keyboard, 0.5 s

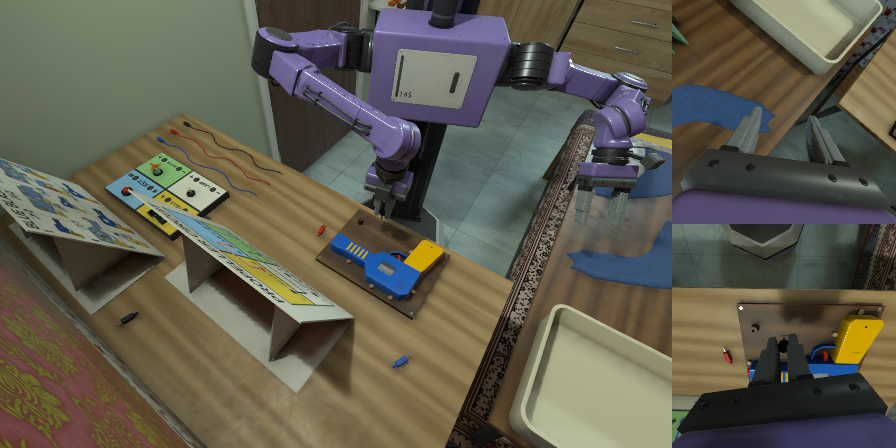R 120 610 540, 0 100 1, 91 0 -41, 15. L 592 572 484, -3 79 -61, -100 0 5, 61. Base. Camera 707, 1 78 63, 100 -1 0

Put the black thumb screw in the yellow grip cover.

R> d85 f6 s51 q19 x15
